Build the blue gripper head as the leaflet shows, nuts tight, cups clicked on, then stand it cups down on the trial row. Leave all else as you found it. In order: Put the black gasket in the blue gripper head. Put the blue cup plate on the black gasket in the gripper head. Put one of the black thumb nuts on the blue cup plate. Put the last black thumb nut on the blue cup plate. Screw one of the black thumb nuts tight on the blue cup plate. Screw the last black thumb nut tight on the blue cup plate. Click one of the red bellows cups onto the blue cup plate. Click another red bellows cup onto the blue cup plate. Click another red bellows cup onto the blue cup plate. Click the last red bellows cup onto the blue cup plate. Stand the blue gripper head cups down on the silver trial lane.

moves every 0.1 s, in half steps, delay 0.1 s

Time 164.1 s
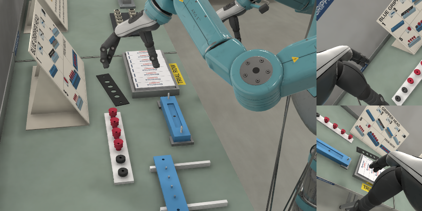C533 R556648580500600500400500506096t515488623i521606624m504606625e644624606 L489622490500600500600500494096t515512623i521394624m504394625e550599430

hold
B501496502
B504487509
B508474517
B513461525
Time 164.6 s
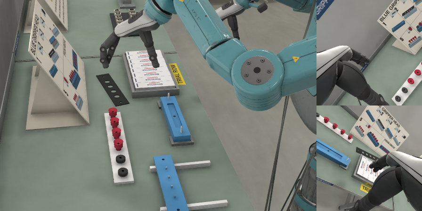C533 R554648582500600500400500504096t515488623i521606624m504606625e642624609 L488622490500600500600500496096t515512623i521394624m504394625e550599431

B516451531
B518445536
B519442538
B520442537
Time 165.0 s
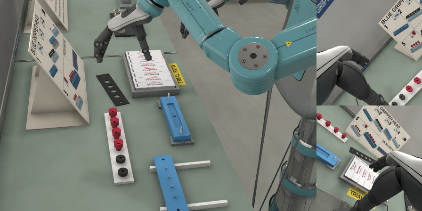C533 R540648597500600500400500494096t515488623i521606624m504606625e627624630 L483622499500600500600500505096t515512623i521394624m504394625e551599444

B518446535
B516453531
B513462525
B509473517
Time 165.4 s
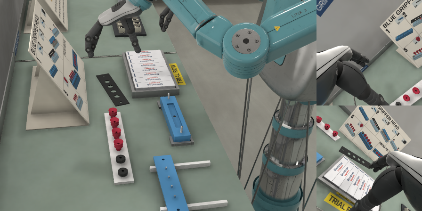C533 R523649611500600500401500484096t515488623i521606624m504606625e605624652 L477622507500600500599500516096t515512623i521394624m504394625e550599460

B504487509
hold
hold
hold
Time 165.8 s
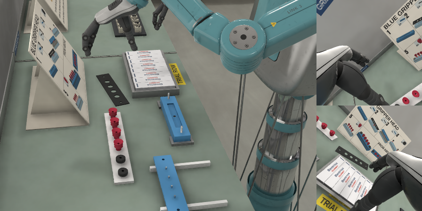C533 R519648613500600500402500482096t515488623i521606624m504606625e598624659 L475622508500600500598500518096t515512623i521394624m504394625e549599465

hold
hold
hold
hold
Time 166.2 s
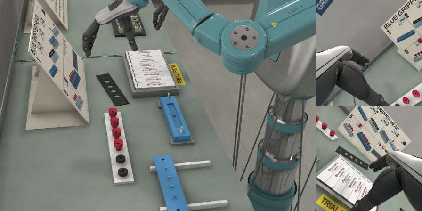C533 R519648613500600500402500482096t515488623i521606624m504606625e598624659 L475622508500600500598500518096t515512623i521394624m504394625e549599464

R466520485500496500500t500503501i500497501m500497500 L519530477t500497501i500503501m500503500
R432540473500492500500t500508501i500492501m500491500 L539558458t500492501i500508501m500509500
R414550465500490500500t500512501i500489501m500488500 L549576445t500489501i500511501m500512500
R414548461500488500500t500511500i500488500m500488500 L549572443t500489500i500512500m500512500
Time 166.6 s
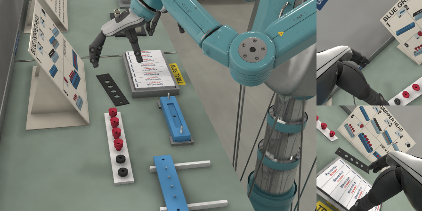C533 R510654609500600500402500478092t515493624i521600626m504601625e592626657 L481629503500600500598500518092t515507624i521400626m504399625e553603460

R414548463500488502500t500511500i500489500m500488500 L551572444t500489500i500511500m500512500
R414550465500490502500t500512500i500489500m500488500 L549572447t500496500i500502500m500502500
R414550465500490502500t500504500i500499500m500497500 L547574447t500482500i500511500m500506500
R414550463498490502500t500511500i500494500m500498500 L547574447t500497500i500503500m500503500e566520450
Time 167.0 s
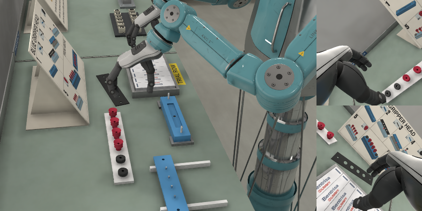C533 R493664602501600500404501471063t515507624i521586626m504586625e577630649 L491645491500600500598500518071t515496624i521411626m504410625e566612448

R414550463498490502500t500501500i500498500m500498500 L549574447t500488500i500507500m500505500e568514452
R414552465500490500500t500504500i500496500m500495500 L549572447t500505500i500498500m500501500
R421556469500488502500t500501500i500497500m500495500 L549572445i500498500
R431564471500488502500t500511499i500493499 L549572445
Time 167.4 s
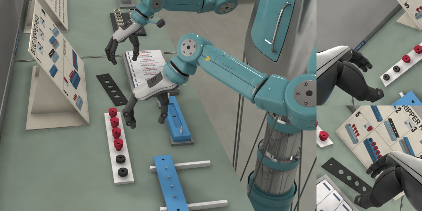C533 R475675595501600500407501464057t515511624i521583626m504583625e563631638 L501660480500600500598500518058t515488625i521416626m504414625e580616439

R453562480t501524496i500485498m500494499 L549572447
R472558488t500503500i500497500m500498500 L547572449
R487556494t500492501i500504501m500501500 L542574454
R495552497i500508501m500502501 L534572465
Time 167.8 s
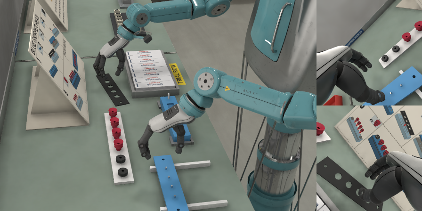C533 R466687591500600500408500460036t516525623i521574625m504579625e554630629 L511675469500600500598500518063t515493625i521414626m504414625e594617433

R498534500m500501500 L519566479
L509556491e505510507
L504534497
hold
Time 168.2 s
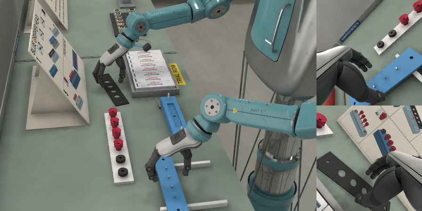C533 R466693591500600500408500460052t515514625i521580625m504580625e553631626 L515688465500600500598500518063t515493625i521414626m504414625e599618433

hold
hold
R500502500t500498500i500502500m500502500
R500506498
R500510498m500502500
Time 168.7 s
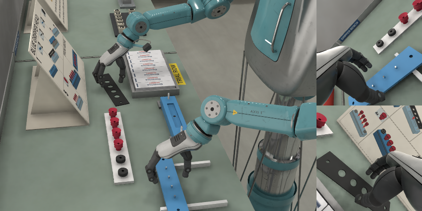C533 R466693591500600500408500460053t515513625i521581625m504581625e554631626 L515688465500600500598500518063t515493625i521414626m504414625e599619433

R498512498
R500512500
R500510500
R500512500
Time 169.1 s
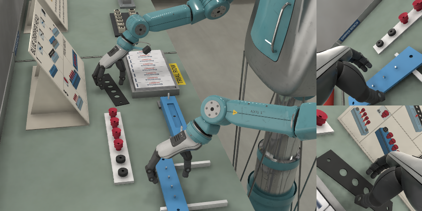C533 R466696591500600500408500460055t515512625i521582625m504582625e553631625 L515688465500600500598500518063t515493625i521414626m504414625e599619433

R500512500
R500512500
R500512500
R500512500
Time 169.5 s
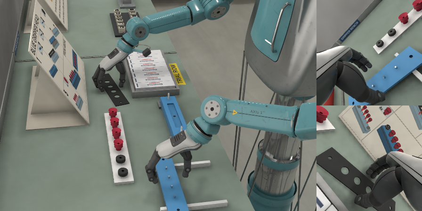C533 R465698591500600500408500460056t515511625i521582625m504582625e553631624 L515688465500600500598500518063t515493625i521414626m504414625e599619433

R502500500i500501500
hold
Ri500501500
hold
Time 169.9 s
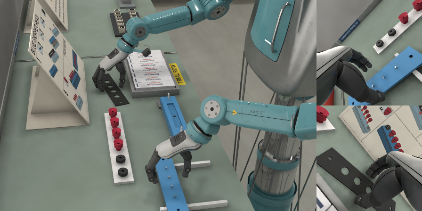C533 R465698591500600500408500460056t515511625i521582625m504582625e553631624 L514688465500600500598500518063t515493625i521414626m504414625e599619433

hold
hold
Rt500505500i500495500m500495500
R500502500
Ri500495500m500495500
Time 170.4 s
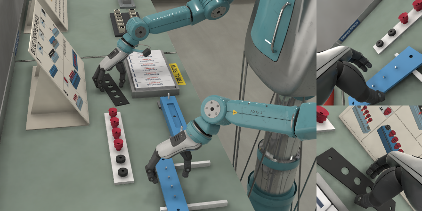C533 R466698591500600500408500460053t515513625i521581625m504580625e553631624 L515688465500600500598500518063t515493625i521414626m504414625e599619433

R500504500t500504500i500495500m500495500
Rt500504500i500495500m500495500
Rt500505500i500495500m500495500
Ri500495500m500495500
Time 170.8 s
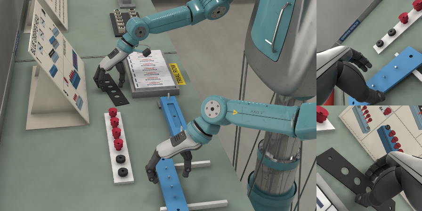C533 R466698591500600500408500460046t515514625i521576626m504574625e553631624 L515688465500600500598500518063t515493625i521414626m504414625e599619433

Rt500505500i500495500m500501500
Rt500506500i500494500m500501500
R502504500t500503499i500499499m500499499
Rt500507499i500496499m500497500
Rt500508499i500495499m500495500
R502502500
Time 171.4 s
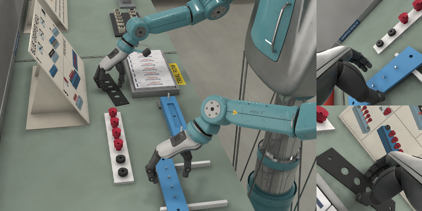C533 R465698591500600500408500460040t515517624i521572625m504573625e553631624 L515688465500600500598500518063t515493625i521414626m504414625e599619433

Rt501506499m500496499
Rt501505499i500497499m500496499
hold
hold
R502472500
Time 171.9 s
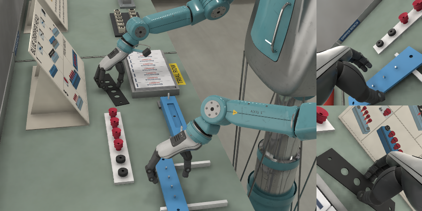C533 R465697590499600500408500460034t515521624i521569625m504571625e553631624 L515688465500600500598500518063t515493625i521414626m504414625e599619433

R506442497
R512426488
R525432478
R543442462498504498500
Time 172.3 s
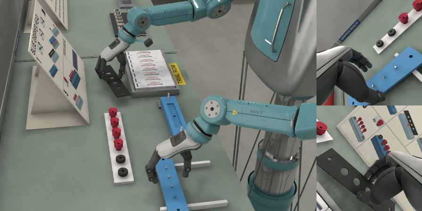C533 R468686589500600500408500460034t515520624i521568625m504570625e555631627 L515688465500600500598500518063t515493625i521414626m504414625e599619433

R559454445500510498500
R574474433500512500500
R579488426500510500500
R581498426500508500500
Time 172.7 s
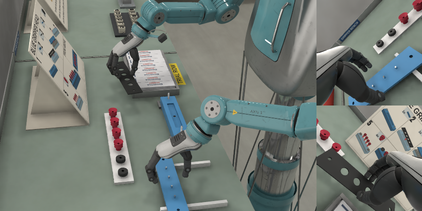C533 R480678577499600500406499466034t515520624i521568625m504570625e562635627 L515688465500600500598500518063t515493625i521414626m504414625e599619433

R581500426500510500500
R581500428500510498500
R581498426500510498500e537516465
R581500426500510500500e527510474
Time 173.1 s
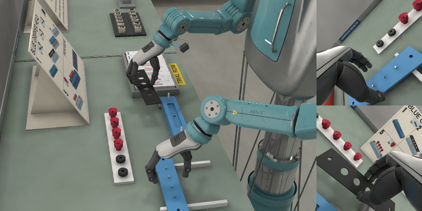C533 R497678562500600500404500473034t515520624i521568625m504570625e573641619 L515688465500600500598500518063t515493625i521414626m504414625e599619433

R579500428500508500500e512506482
R581502428500508500500e498502484
R575504431500508500500e488498484
R554518452500506498500e494500485
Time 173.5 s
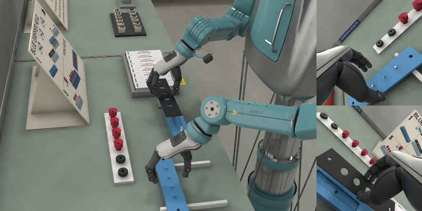C533 R514678547499600500402499479034t515520624i521568625m504570625e576643614 L515688465500600500598500518063t515493625i521414626m504414625e599619433

R529530474500504498500e504502487
R511524490
R504508497
hold
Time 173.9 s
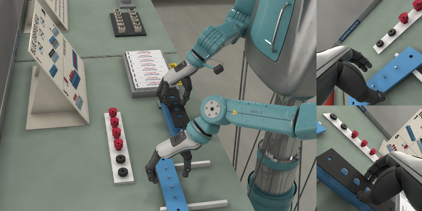C533 R519682542500600500402500482034t515520624i521568625m504570625e576643612 L515688465500600500598500518063t515493625i521414626m504414625e599619433

R500500500
hold
R498502500
R498504500
R498506500500498500500
R498508500
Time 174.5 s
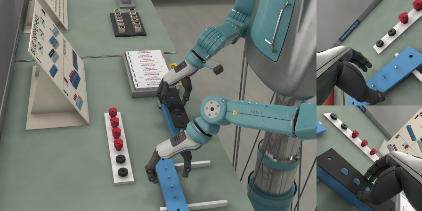C533 R519683542500600500402500482034t515520624i521568625m504570625e576643612 L515688465500600500598500518063t515493625i521414626m504414625e599619433

R498510500498498502500
R498510500
R500510500500500500500
R500510500
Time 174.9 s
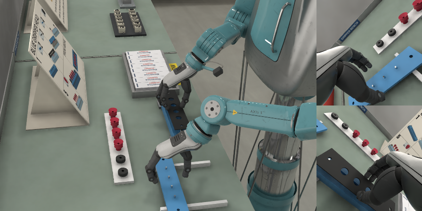C533 R519685542499600499402499480034t515520624i521568625m504570625e576643613 L515688465500600500598500518063t515493625i521414626m504414625e599619433

R500512498
R500512500
R502512500
R502510500
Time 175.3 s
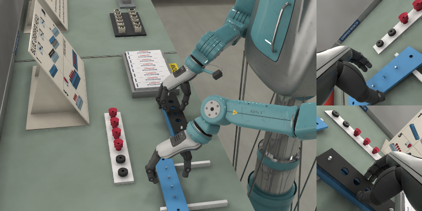C533 R519687541499600499402499481034t516520624i521568625m504570625e577643612 L515688465500600500598500518063t515493625i521414626m504414625e599619433

R500510500
R500510500
R500512500
R500512500
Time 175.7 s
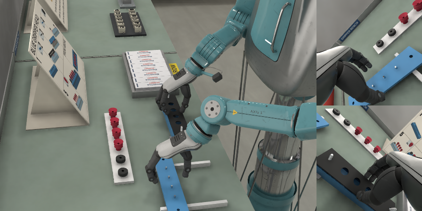C533 R519689542499600499402499481034t516520624i521568625m504570625e577643612 L515688465500600500598500518063t515493625i521414626m504414625e599619433

R500508500
R500500500
hold
hold
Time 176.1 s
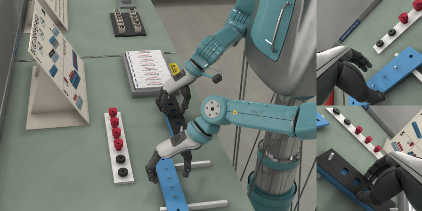C533 R519690541499600499402499481034t515520624i521568624m504570625e577643612 L515688465500600500598500518063t515493625i521414626m504414625e599619433

hold
hold
hold
L502516502
L503530504t500498500i500502500m500503500
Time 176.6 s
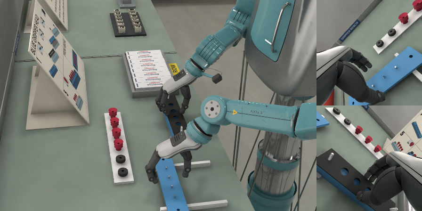C533 R519690541499600499402499481034t515520624i521568624m504570625e577643612 L515688465500600500598500518063t515493625i521414626m504414625e599619433

L503536504t500496500i500504500m500505500
L500528500m500505500
L500518500t500496500i500504500m500505500
Lt500496500i500505500m500505500
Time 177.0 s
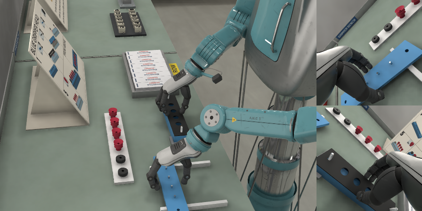C533 R519690541499600499402499481034t515520624i521568624m504570625e577643612 L515695466500600500598500518056t515489625i521418626m504418625e599621435

Lt500496500i500505500m500505500
Lt500496500i500505500m500505500
Lt500496500i500506500m500505500
Lt500501500i500506500m500500499
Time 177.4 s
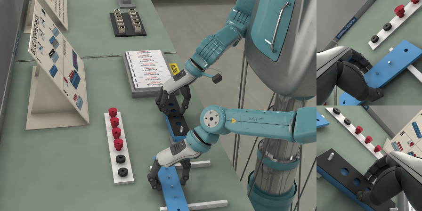C533 R519690541499600499402499481034t515520624i521568624m504570625e577643612 L515695466500600500598500518048t515486625i521423626m504423626e599622436

Lt500495499i500503499m500502499
Lt501482497i500509498m500505498
Lt502471494i499515496m500509498
Ri500499500m500498499 Lt502470493i499518496m500510498
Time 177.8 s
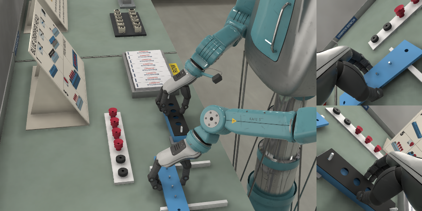C533 R519690541499600499402499481034t515520624i521568624m504570625e577643612 L515695466500600500598500518045t515485624i521425625m504424625e599622436

Rt500502500i500503501m500502500 Lt502470493i499519496m500512498
Rt500498500i500508501m500506500
R500500500t500496500i500509500m500507500
Rt500495500i500507500
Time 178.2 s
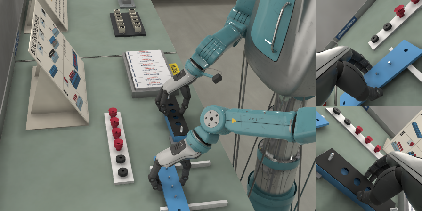C533 R519690541499600499402499481038t515520624i521573625m504573625e577643612 L515695466500600500598500518044t515484624i521426625m504425625e599622436

Rt500495500i500503500
Rt500497500
Rt500499500
R500484502t500501500 L500484502
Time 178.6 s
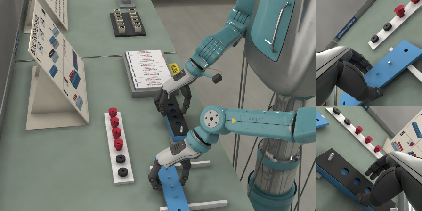C533 R519690541499600499402499481047t515515624i521577625m504577625e577643612 L515695466500600500598500518044t515485624i521426625m504425625e599622436

R500452502 L501454504
R499430508 L500432516
R498424516 L501428536
R494430531500496500500 L503444562
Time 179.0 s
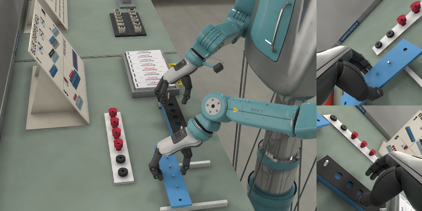C533 R519680543499600499402499481046t515516624i521577625m504577625e576643613 L515686468500600500598500518044t515485624i520426625m504425626e599619433

R492436546500488500500 L504464586e474520528
R490448562502478500500 L506484602e468532545
R489464580502470498500 L505494608e468540557
R485480595500464498500e483456622 L505498610e467542567
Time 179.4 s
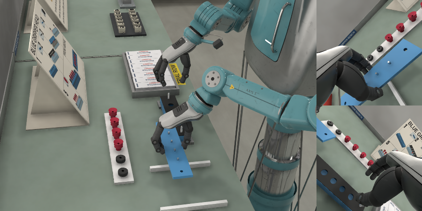C533 R517667553499600499405499470046t515516624i521577625m504577625e573641621 L516679486500600500598500518044t515485624i520426625m504425626e594623438

R484492605500462500500 L505498610e467538571
R485498609500462500500 L505498610e468534575
R485500611500464498500 L505500608e471530579
R485500611500464498500 L505500608e471526583
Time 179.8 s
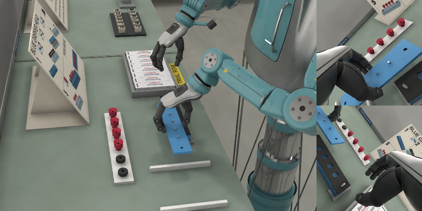C533 R514666575500600500416499445046t515516624i521577625m504577625e572629647 L517679509500600500598500518044t515485624i520426625m504425626e588631453

R485500609500464498500 L505500608e473522584
R487502609500464498500 L507500608e476518588
R485500611500464498500 L507502608e478512590
R486506603500468500500 L504510590e484506575
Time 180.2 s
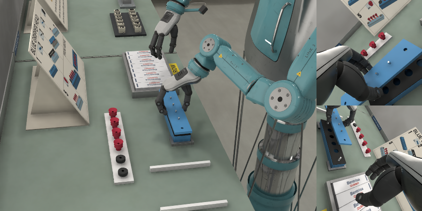C533 R512666598501600500434500425046t515516624i521577625m504577625e572607669 L519679531500600500598500518044t515485624i520426625m504425626e582636471

R488516585500474500500 L504524556
R492520556500482500500 L501526524
R495512525500490500500 L501516506
R501504506 L500504500
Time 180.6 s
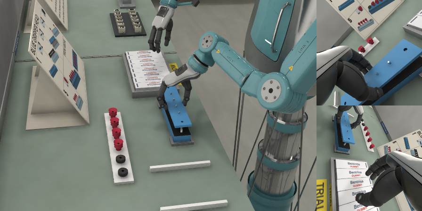C533 R509668613500600500447500415046t515516624i521577625m504577625e572593675 L519683542500600500598500518044t515485624i520426625m504425626e580637482

hold
hold
R500500500
L500502500498502500500
L502504500496502501500
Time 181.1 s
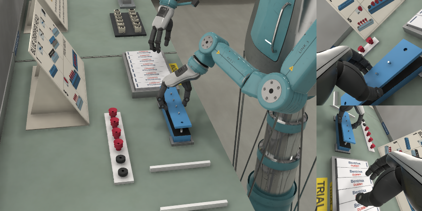C533 R509668613500600500447500415046t515516624i521577625m504577625e572593675 L519684542500600500598500518044t515485624i520426625m504425626e581637482

L502506500496502501500
L502506500496502501500t501470493m501511496
L500508500
L500508500
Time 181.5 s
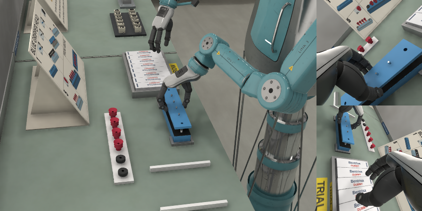C533 R509668613500600500447500415046t515516624i521577625m504577625e572593675 L519685542500600497599501516044t515485624i520426625m504425626e581637483

L500510502
L500510502
L500510500
L500510500
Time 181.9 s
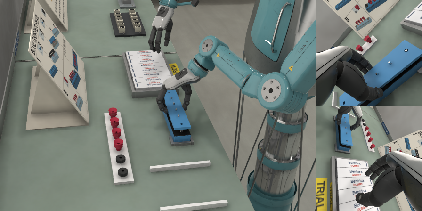C533 R509668613500600500447500415046t515516624i521577625m504577625e572593675 L519687542500600497599501516044t515485624i521426625m505426625e581637483

L500510500
L500510500
L500510500
L500510500
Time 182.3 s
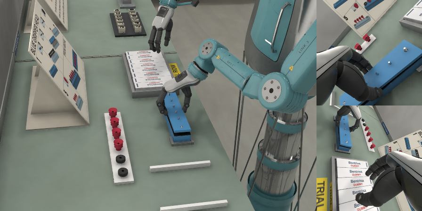C533 R509668613500600500447500415046t515516624i521577625m504577625e572593675 L519689542500600497599501516044t515485624i521426625m505426625e581637484

L500510500
L500510500
hold
L500498500
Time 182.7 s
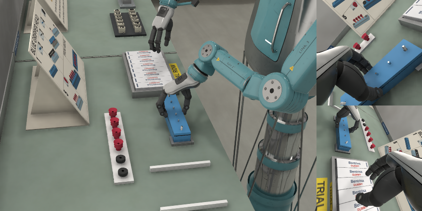C533 R509668613500600500447500415046t515516624i521577625m504577625e572593675 L519691542499600497599501516044t515485624i520426625m505426625e582637484

hold
hold
hold
hold
hold
